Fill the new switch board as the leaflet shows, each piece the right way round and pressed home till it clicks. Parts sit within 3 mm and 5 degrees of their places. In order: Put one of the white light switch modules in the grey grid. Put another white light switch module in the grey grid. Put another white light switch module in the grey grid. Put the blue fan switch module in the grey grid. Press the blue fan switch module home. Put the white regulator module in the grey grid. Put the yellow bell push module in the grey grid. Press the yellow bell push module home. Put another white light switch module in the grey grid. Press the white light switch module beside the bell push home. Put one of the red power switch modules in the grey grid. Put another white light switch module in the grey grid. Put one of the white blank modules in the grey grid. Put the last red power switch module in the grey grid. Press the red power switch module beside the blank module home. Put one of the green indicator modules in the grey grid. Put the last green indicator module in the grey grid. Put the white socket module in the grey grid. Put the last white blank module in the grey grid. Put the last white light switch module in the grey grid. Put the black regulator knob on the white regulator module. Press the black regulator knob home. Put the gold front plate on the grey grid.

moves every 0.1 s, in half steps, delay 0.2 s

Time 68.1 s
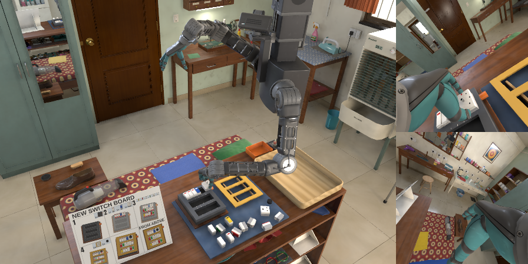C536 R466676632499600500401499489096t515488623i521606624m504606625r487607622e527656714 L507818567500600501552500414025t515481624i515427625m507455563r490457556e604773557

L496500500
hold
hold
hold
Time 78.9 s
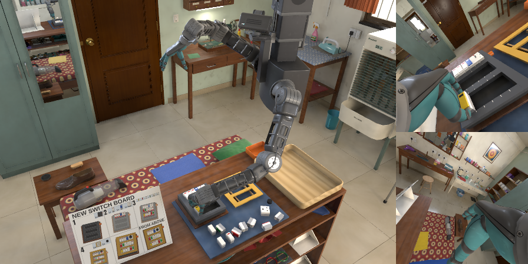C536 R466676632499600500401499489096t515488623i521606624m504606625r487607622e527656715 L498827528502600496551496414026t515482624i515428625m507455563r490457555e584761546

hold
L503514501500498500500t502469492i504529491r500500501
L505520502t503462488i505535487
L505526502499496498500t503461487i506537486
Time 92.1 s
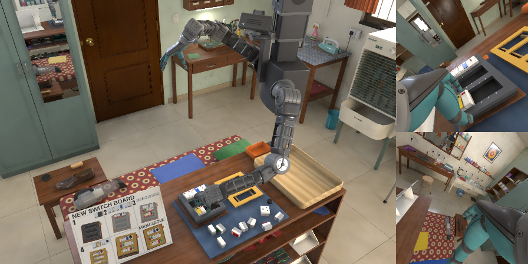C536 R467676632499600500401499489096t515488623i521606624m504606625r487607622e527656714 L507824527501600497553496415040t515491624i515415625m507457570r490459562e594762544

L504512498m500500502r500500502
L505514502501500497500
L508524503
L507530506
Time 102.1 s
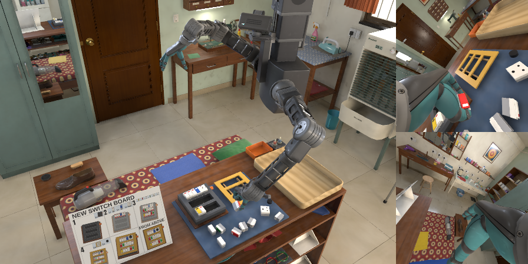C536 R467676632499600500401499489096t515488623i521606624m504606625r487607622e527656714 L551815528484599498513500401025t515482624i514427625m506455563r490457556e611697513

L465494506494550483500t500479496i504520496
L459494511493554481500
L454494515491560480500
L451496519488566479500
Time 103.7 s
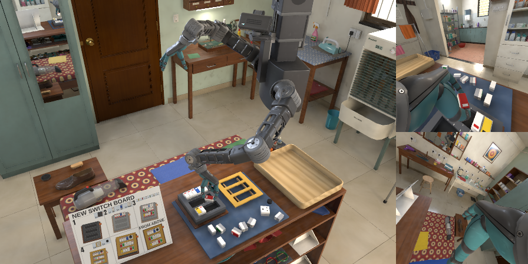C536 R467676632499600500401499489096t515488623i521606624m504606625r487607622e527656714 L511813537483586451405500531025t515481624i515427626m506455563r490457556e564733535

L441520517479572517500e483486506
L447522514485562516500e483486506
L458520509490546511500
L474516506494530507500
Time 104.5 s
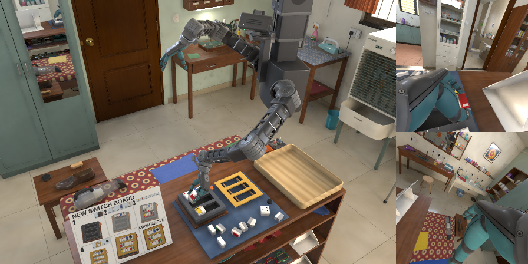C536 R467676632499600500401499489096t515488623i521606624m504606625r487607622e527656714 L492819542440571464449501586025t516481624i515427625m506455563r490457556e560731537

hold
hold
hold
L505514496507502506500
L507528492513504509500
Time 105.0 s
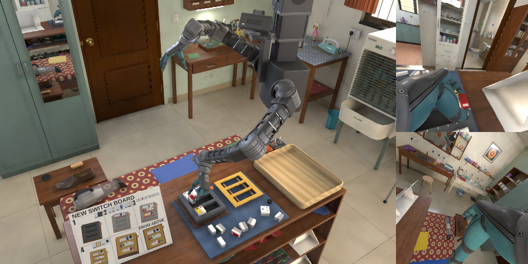C536 R467676632499600500401499489096t515488623i521606624m504606625r487607622e527656715 L492819542439571464449500586025t516481624i515427625m506455563r490457556e560731537

L509530491511504508500
L503524496507502506500
L501516497
L502510495500500500500
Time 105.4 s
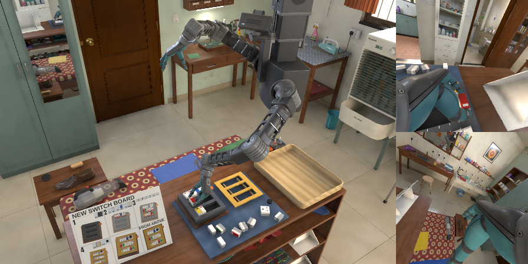C536 R467677632499600500401499489096t515488623i521606624m504606625r487607622e527656715 L493824541435570470451492587025t516481624i515427625m506455563r490457556e563732535

L498508496494500496500
L498510501489500492500
L498512505488500493500
L498512505488500493500e476506525
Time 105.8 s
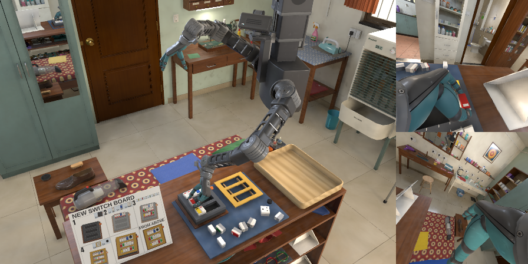C536 R467676632499600500401499489096t515488623i521606624m504606625r487607622e527656715 L493826541435570469451494587025t516482624i515428625m506455563r490457556e563733536

L500510504e480502518
Lt499479495
hold
hold
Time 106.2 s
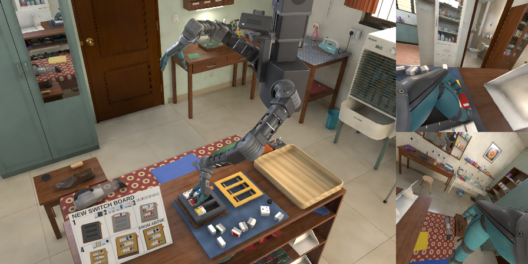C536 R467676632499600500401499489096t515488623i521606624m504606625r487607622e527656714 L493828541438570464451501587025t517482624i515428625m506455563r490457556e559735541

L501510502t500475494i503524493
L503516501499500498500t501463488i505534487
L504522503t502462487i506536486
L504526503499502498500t501460486i503537485
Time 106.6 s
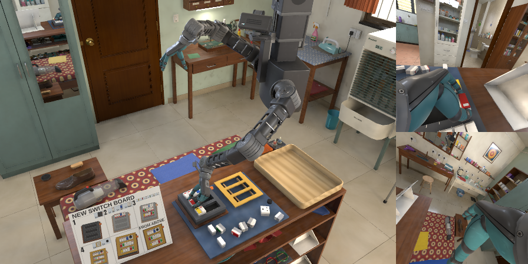C536 R467676632499600500401499489096t515488623i521606624m504606625r487607622e527656714 L493829541438570464451501587025t517481624i515428625m506455563r490457556e559735541

L502524499499502498500
L504522503
hold
hold
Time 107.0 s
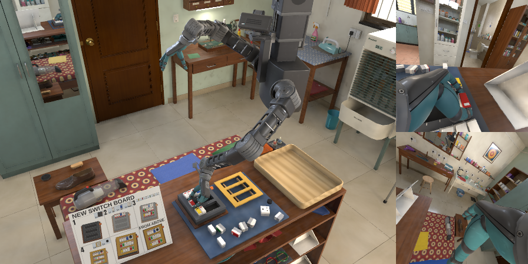C536 R466676632499600500401499489096t515488623i521606624m504606625r487607622e527656715 L493830542438569463451503587024t519481624i517428625m506455563r490457556e558737542

L503514501
L500506500504498498500
hold
L500506500
hold
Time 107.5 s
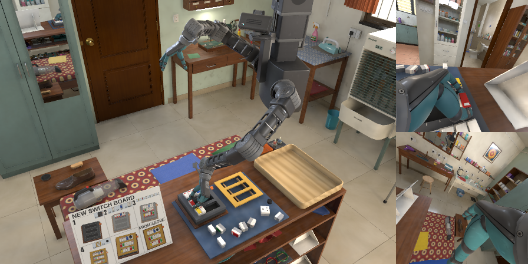C536 R466677632499600500401499489096t515488623i521606624m504606625r487607622e527656715 L493830542438570464451502587024t518481624i516428625m506455563r490457556e558736542

Lt502461486i505538484
Lt501470491i503530490
L500506500t500489498i501510498
Lt500501500i500499500
L501504502t501502500i501496500
L502498499t500504500i500495500
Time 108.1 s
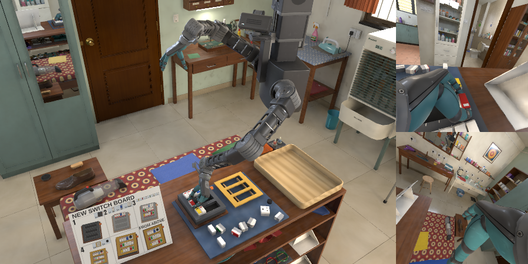C536 R467676632499600500401499489096t515488623i521606624m504606625r487607622e527656714 L493830541439570464451502587026t518483624i516427625m506455563r490457556e558736542

L505480497502498499500t499510500i500488500m500501505r500502504
L514460496505492496500t498509500m500502507r500503506
L542464487514472482500t498504500i499493500m500501507r500502508
L571482477524454471500t498499500i499498500m500500506
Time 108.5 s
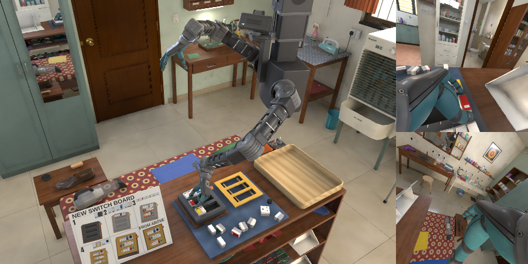C536 R467676632499600500401499489096t515488623i521606624m504606625r487607622e527656714 L494828541440571464450502587037t517490625i516419625m506456566r490459558e559735541

L581494475532444465500t499498500i499501500r500500504
L577498477537442467500m500499503
L572500475542440471500
L569504474543440475500m500500501
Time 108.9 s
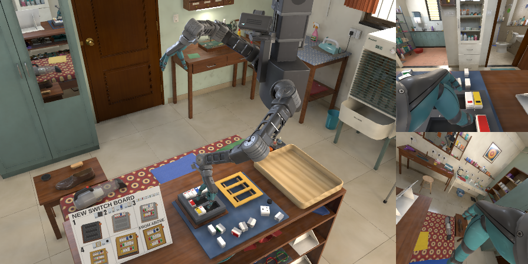C536 R467676632499600500401499489096t515488623i521606624m504606625r487607622e527656715 L511824536473589464421500561040t515491624i515415625m506457573r490460566e565730533

L567504473547440478500
L565506474548440484500
L566508471549440490500
L569508472551440496500
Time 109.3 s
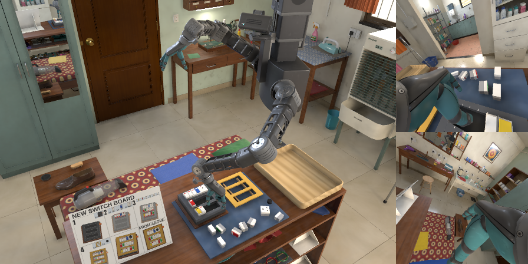C536 R467676632499600500401499489096t515488623i521606624m504606625r487607622e527656715 L525825532496599485404500527040t515491624i515416625m506456574r490460566e571729529

L570510471552440502500
L570512471550440507500
L575514471548440513500
L578514472548440517500
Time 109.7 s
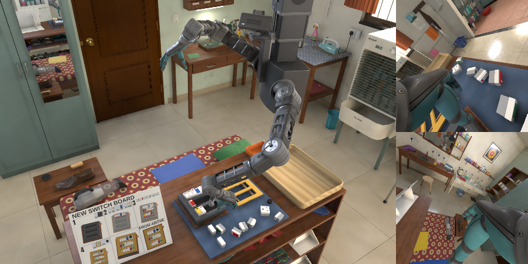C536 R467676632499600499401499489096t515488623i521606624m504606625r487607622e527656715 L541827528495597524403500478039t515491624i515416625m506457574r490460566e587726520

L582518472544440523500
L585520473542440529500
L591524472537442531500
L592528474531446532500
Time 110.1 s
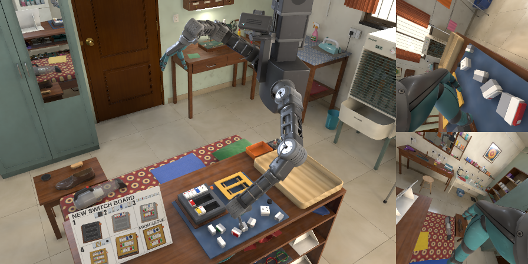C536 R467676632499600499401499489096t515488623i521606624m504606625r487607622e527656715 L555829524470584544418500442039t515491624i515416625m506457574r490460566e599723517

L578528478522456527500
L559524485515470522500
L531514492508484512500
hold
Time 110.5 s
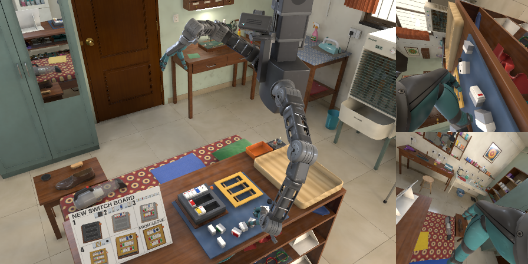C536 R467677632499600500401499489096t515488623i521606624m504606625r487607622e527656715 L570834519438566542444500417039t515491624i515416625m506457574r490460566e610724517

hold
hold
hold
hold
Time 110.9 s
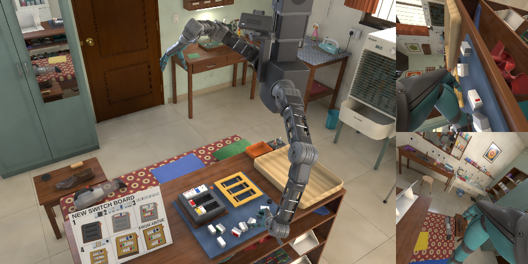C536 R467676632499600500401499489096t515488623i521606624m504606625r487607622e527656715 L573835519434563541448500415039t515491624i515416625m506457574r490460566e611726517

hold
L502522504
L504542505501500497500
L503542507
L501530502
L499514498
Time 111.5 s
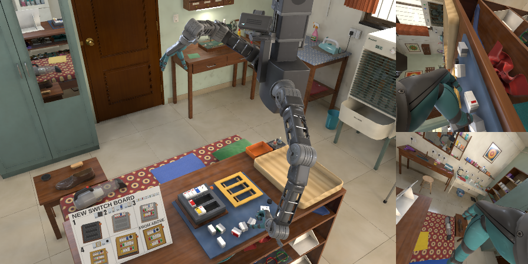C536 R467676632499600500401499489096t515488623i521606624m504606625r487607622e527656714 L573839519434563541447501415039t515491624i515416625m506457574r490460566e610731519

hold
L500500500
hold
hold
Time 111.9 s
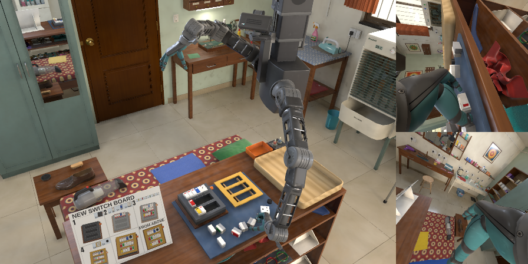C536 R467676632499600500401499489096t515488623i521606624m504606625r487607622e527656714 L573843519435563542447501415039t515491624i515416625m506457574r490460566e609735521

L500500500t500489500i500512500
L497500499
Lt500490500i501512500
Lt500495500i501501500
Lt500496499i501507499m500500499
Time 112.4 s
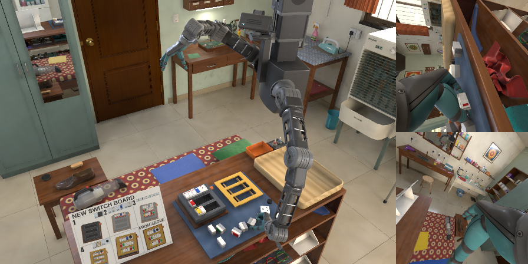C536 R467676632499600500401499489096t515488623i521606624m504606625r487607622e527656715 L573843519435563541447501415026t515482625i515425626m506457574r490460566e609735521

Lt501488498i501515497m500500497r500500497
Lt502482496i502521495
L500496500m500500497r500500497
L498476501499504498500t502479495i503521495m500500497r500500497
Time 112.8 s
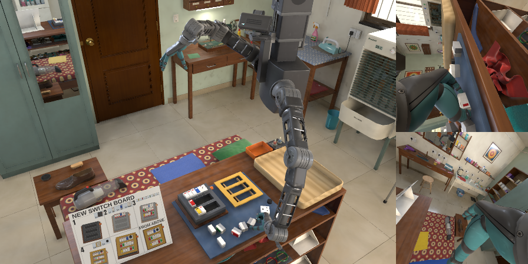C536 R467676632499600500401499489096t515488623i521606624m504606625r487607622e527656715 L573843519435563541447501415025t515482625i515427625m506457572r490460563e609735521

L491452500496510495500m500500497
L469438504488526484500m500500497r500500497
L446434512478544473500
L433442516470556470500m500500497r500499497
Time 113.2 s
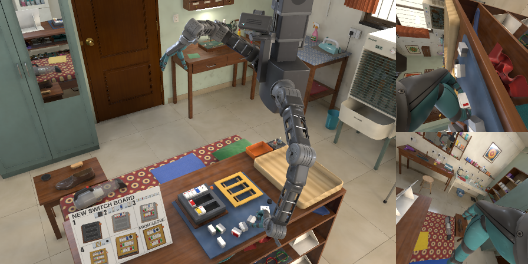C536 R467677632499600500401499489096t515488623i521606624m504606625r487607622e527656715 L572836519439566543443501418024t516481624i516427625m506457568r490460561e610729518

L432454515467560472500
L433464516461560474500m500500497r500499498
L433468518458558478500e447504505
L435474522457558483500m500499498r500499499
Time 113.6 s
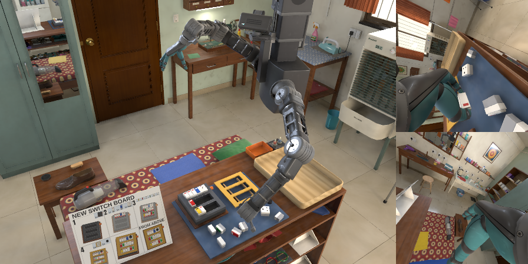C536 R467677632499600500401499489096t515488623i521606624m504606625r487607622e527656714 L560826522473585544415501447024t516481624i516427625m506457565r490459557e606719515

L437478521454560486500
L441482521454560491500
L442484523454560497500r500499499
L444486522453558503500
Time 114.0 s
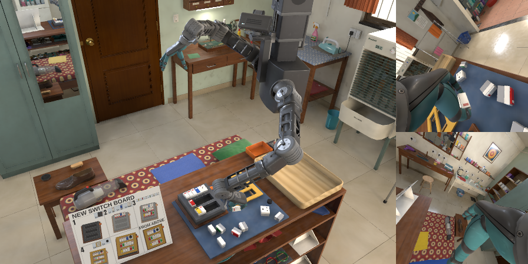C536 R467676632499600500401499489096t515488623i521606624m504606625r487607622e527656714 L546821525499599516400500493025t516481624i516427625m506456563r490458556e592721518

L444490522452558507500
L444492522455558512500
L444494522457560516500
L443496520459560521500
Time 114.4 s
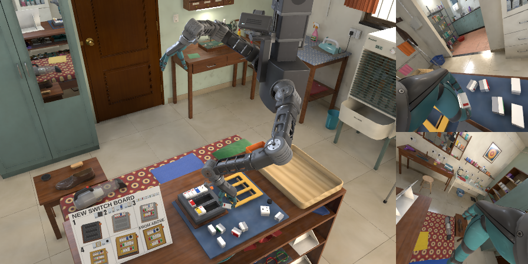C536 R467676632499600500401499489096t515488623i521606624m504606625r487607622e527656714 L534818528494599484407500536025t516481624i516427625m506456563r490457555e583724521

L441500521462558527500
L439506520467556529500
L440510517472552529500
L449514513478542524500
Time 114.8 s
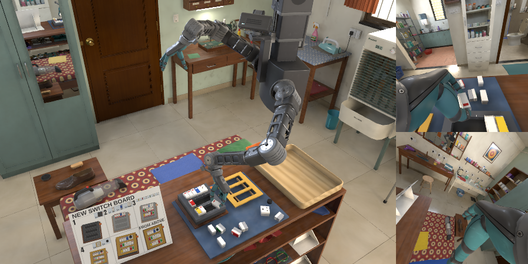C536 R467676632499600500401499489096t515488623i521606624m504606625r487607622e527656715 L520817532466588467430500572025t516481624i516427625m506456563r490457555e579728524

L461516512486530518500
L478510506494516510500
hold
hold
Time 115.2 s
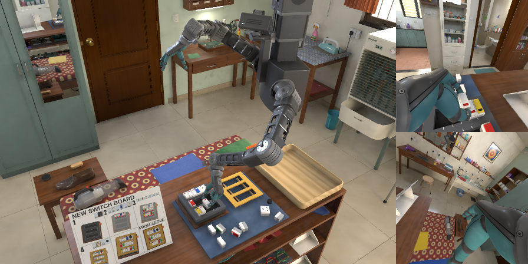C536 R467676632499600500401499489096t515488623i521606624m504606625r487607622e527656715 L511820535447579468448500585025t516481624i516427625m506456563r490457555e577730526

L502502499
hold
hold
hold
L503502496504500500500
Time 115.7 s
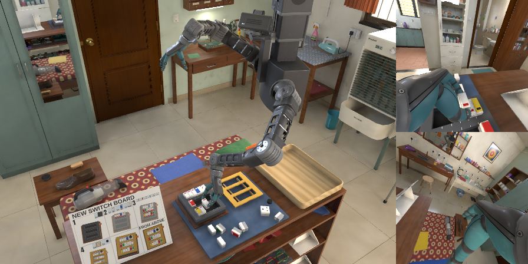C536 R467676632499600500401499489096t515488623i521606624m504606625r487607622e527656715 L511820534447578468449500586025t516481624i516427625m506456563r490457555e577730526

L505504496509500500500
L505512496510500502500
L503518496511500504500
L501520497509500505500
L500518496506500504500
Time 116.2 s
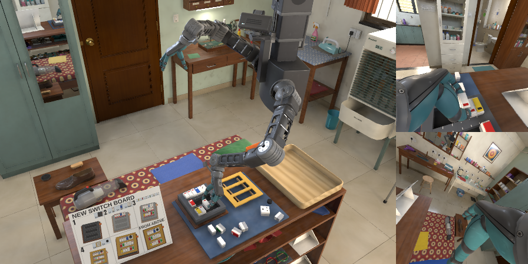C536 R467676632499600500401499489096t515488623i521606624m504606625r487607622e527656715 L511821534446579472449496586025t516481624i516427625m506456563r490457555e578730525

L500516496
L502512495500500500500
L500508500494500496500
L497508504488500494500
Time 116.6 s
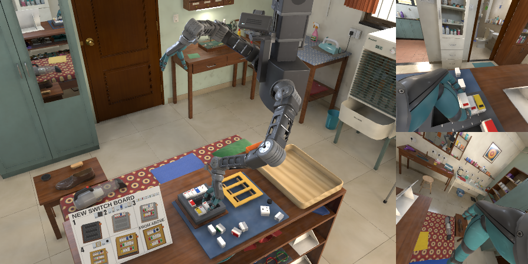C536 R467676632499600500401499489096t515488623i521606624m504606625r487607622e527656715 L512825533444579475449490585025t516481624i516427625m506456563r490457555e579730525

L496512506488500493500
L499512507489502492500
L500508504493502494500
hold
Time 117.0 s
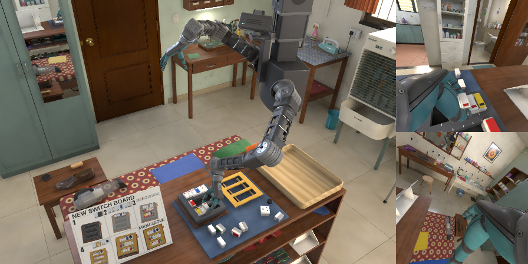C536 R467676632499600500401499489096t515488623i521606624m504606625r487607622e527656715 L511827534447579470449498586025t516482624i516428625m506456563r490457555e576733527

L501506502
hold
L501506502t501475494i503525493
L501510502t502464488i505536486r500500501
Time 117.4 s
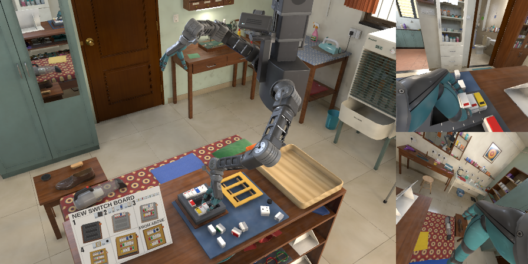C536 R467676632499600500401499489096t515488623i521606624m504606625r487607622e527656715 L511827534448579468449502586025t517482624i516427625m506456563r490457555e575734529

L501516502t503462487i505537485e490504507
L501522502i506538485
L502526504501500497500t502462487
L504528505
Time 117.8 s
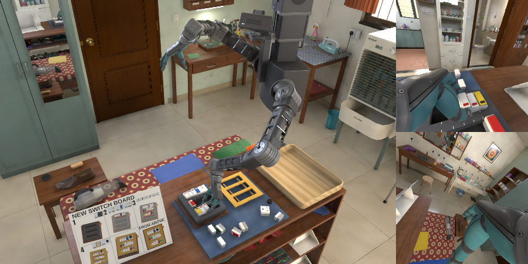C536 R467676632499600500401499489096t515488623i521606624m504606625r487607622e527656715 L511829534448579468449502586024t517481624i514428625m506456563r490457556e574734529

L504526505501500497500
hold
hold
L501516502504500500500
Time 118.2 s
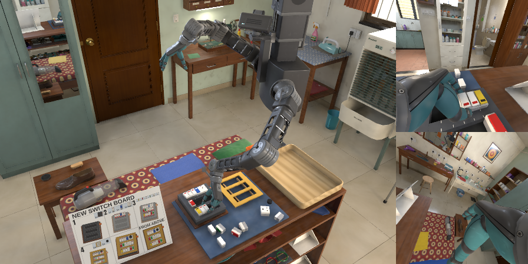C536 R466676632499600499401499489096t515488623i521606624m504606625r487607622e527656715 L511830534449579467449503586024t518481624i515428625m506456563r490457556e573735530

L500508500
L498506501504498500500
hold
hold
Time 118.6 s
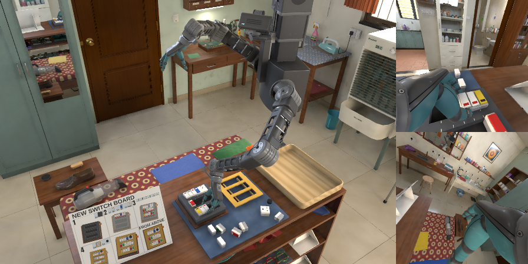C536 R466677632499600500401499489096t515488623i521606624m504606625r487607622e527656715 L511830534449579467450503586024t517481624i514428625m506456563r490457556e573735530

L500506500t502471492i505530491
Lt500490498i501510498
L500504500t500501500i500499500
L500498500t500503500i499497500
L499476498504500498500t500504500i500495500
L500454487506500493500t499510500i500489500m500501505r500502504
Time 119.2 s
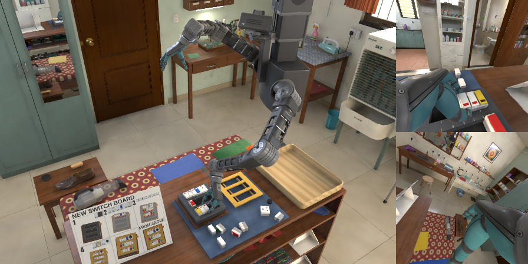C536 R467676632499600500401499489096t515488623i521606624m504606625r487607622e527656715 L511830534449580468449502586027t517483624i515426625m506456563r490457556e574735530

L506450446516500473500t498508500i500491500m500500506r500501505
L513468410528500451500t498504500i500495500m500500507r500501505
L514496394537500443500t499500500m500500506r500501505
L512524404539500442500m500501505r500501504
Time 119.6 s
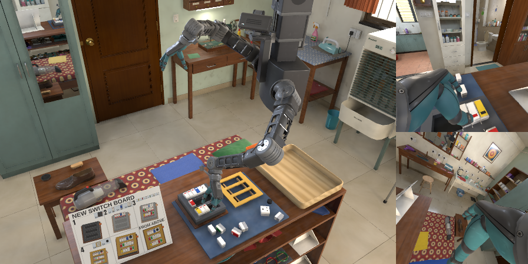C536 R467676632499600500401499489096t515488623i521606624m504606625r487607622e527656715 L513822524466591477449502586041t515492624i514416625m506456569r490458561e579726523

L509538430530500455500t500499500m500500503r500501503
L505538455519500471500
L505524478508502485500r500500501
L503508492502502495500
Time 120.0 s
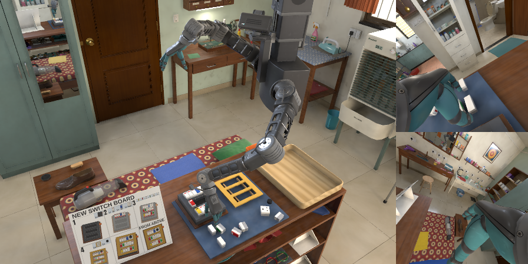C536 R467676632499600500401499489096t515488623i521606624m504606625r487607622e527656715 L516829509498600498448500586040t515491624i514416625m506456574r490460565e576726525

hold
hold
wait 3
L503526501497500499500
L506548499496502497500
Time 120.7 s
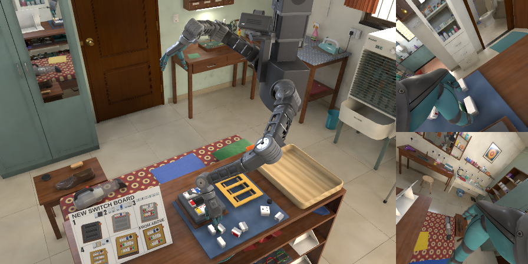C536 R467676632499600500401499489096t515488623i521606624m504606625r487607622e527656714 L517830508500600499449501586040t515491624i514416625m506456574r490460566e575726525

L505548502
L503532501
hold
L500506500
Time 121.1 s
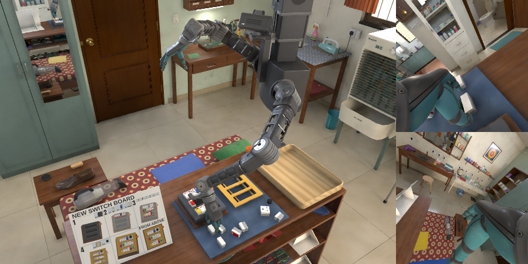C536 R467676632499600500401499489096t515488623i521606624m504606625r487607622e527656715 L518837508502600498450503586040t515491624i514416625m506456574r490460566e573730528

hold
L500500500
hold
hold
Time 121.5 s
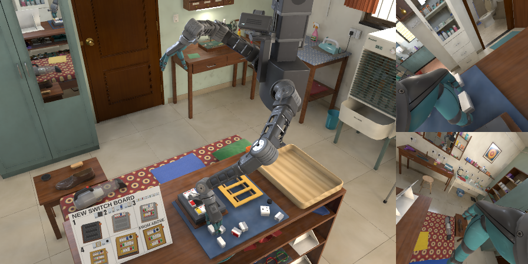C536 R467676632499600500401499489096t515488623i521606624m504606625r487607622e527656714 L518839508501600498450503587040t515491624i514416625m506456574r490460566e572732529

hold
Lt500488500i501512500
hold
Lt500489500i500512500
Lt500498500i500501500
Lt501496499i501508498m500500499r500500499
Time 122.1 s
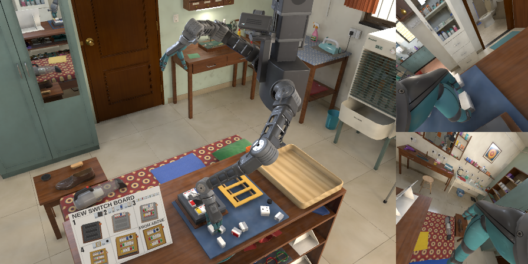C536 R467676632499600500401499489096t515488623i521606624m504606625r487607622e527656715 L518839508501600498450503587026t515482625i515425626m506456574r490460566e572732529

Lt501488497i502516496m500500497r500500497
Lt501481496i502520495
Li502518496m500500497r500500497
L500488500t501479496i502519496m500500497r500500497
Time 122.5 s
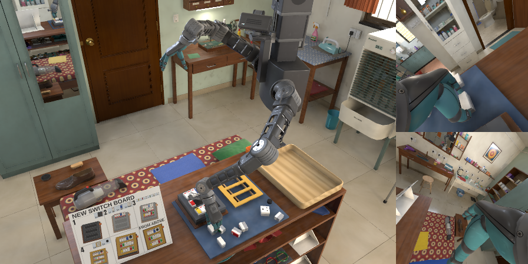C536 R467676632499600500401499489096t515488623i521606624m504606625r487607622e527656715 L518839508501600498450503587025t515482624i515427625m506456571r490460563e572732529

L500466500m500500497
L499440507m500500497r500500497
L497416521
L494412547503498501500i503520495m500500497r500499497
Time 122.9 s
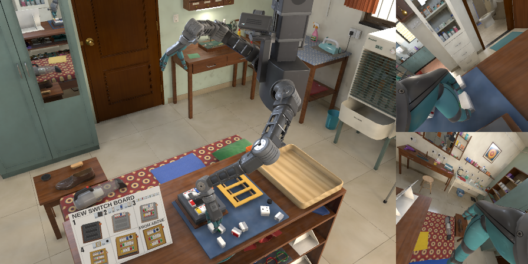C536 R467676632499600500401499489096t515488623i521606624m504606625r487607622e527656715 L518834508501600498450503587025t515481624i515427625m506456568r490460561e573730528

L490422573
L490448591m500500497r500499498
L490480600503500501500e475500512
L491506588e465508519
